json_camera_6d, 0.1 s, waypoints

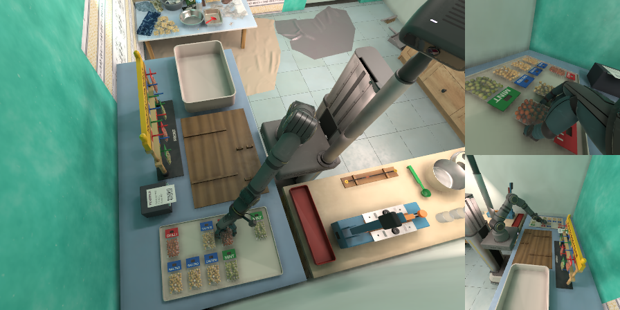R -27 330 935, 5 83 56, -98 15 -13, 32, tips 14 7 104, 13 67 105, 5 37 58. Base. Camera 1001, 3 -44 -90
{"arm": {"position": [-0.027, 0.330, 0.935], "rotation": [0.193, 0.543, -0.817, -0.980, 0.145, -0.134], "gripper": 0.032, "thumb": [0.014, 0.007, 0.104], "index": [0.013, 0.067, 0.105], "middle": [0.005, 0.037, 0.058]}, "base": [0.000, 0.000, 0.000]}

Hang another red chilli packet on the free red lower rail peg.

{"arm": {"position": [-0.030, 0.316, 0.920], "rotation": [0.209, 0.541, -0.815, -0.977, 0.155, -0.147], "gripper": 0.017, "thumb": [0.012, 0.012, 0.104], "index": [0.013, 0.065, 0.105], "middle": [0.005, 0.037, 0.059]}, "base": [0.000, 0.001, 0.000]}
